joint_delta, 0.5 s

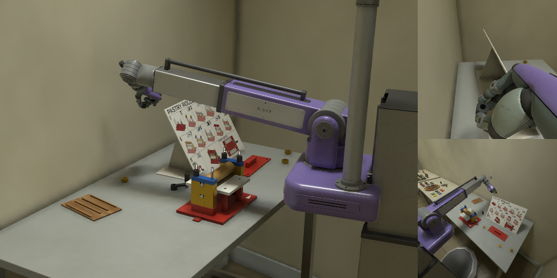R joints 3 97 217 -49 -93 131, 774 -194 1142, 44 -34 -83, -60 -80 0, 11, tips 15 33 121, 24 61 123, 7 58 123, -8 29 64, -17 31 56. Torso joints 712. Base. Camera -232 1920 1800, 32 -89 -32, -94 -34 1

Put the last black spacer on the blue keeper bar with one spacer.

R396494447498505509489t501515494i498493498m499492496r500500499l501499501 B500500500
